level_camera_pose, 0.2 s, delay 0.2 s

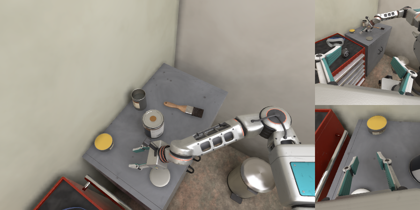R -114 834 253, -71 69 13, 18 -1 98, 58. L 9 570 -411, -7 36 93, 99 17 0, 144. Camera 900, -2 84 54, 100 2 0
R471708313429569513518499598058 L502642147493536593599517500144

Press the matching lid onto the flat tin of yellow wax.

R494709301428570504506500600098
